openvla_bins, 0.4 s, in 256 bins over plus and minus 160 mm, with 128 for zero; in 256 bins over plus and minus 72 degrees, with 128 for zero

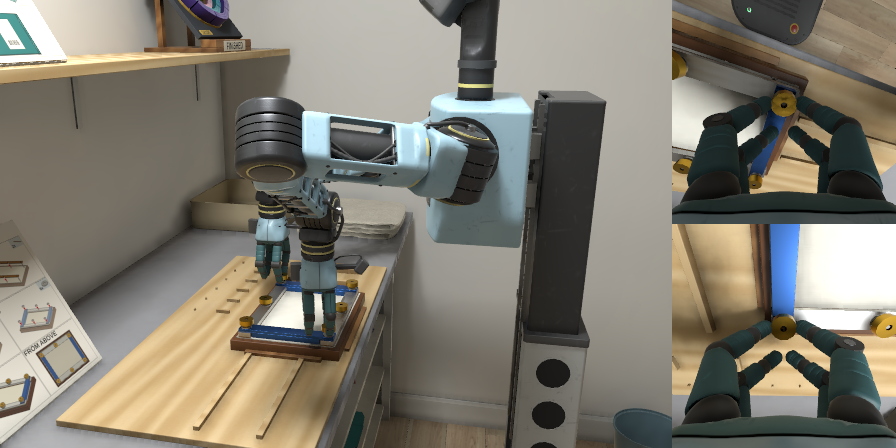R -140 110 1413, -1 96 28, -18 28 -94, 22, tips 19 -19 131, 19 19 131, -19 9 128, -19 -10 128. L -32 186 1160, 0 96 28, 10 28 -95, 22, tips 19 19 131, 19 -19 131, -19 -14 130, -19 13 130. Base. Camera 1403, 0 -96 -29

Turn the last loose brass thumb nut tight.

128 130 124 129 95 118 74 128 123 128 128 133 129 128 134 129 128 122 129 130 129 124 128 95 118 73 128 133 128 128 123 128 128 124 128 128 134 129 128 128 128
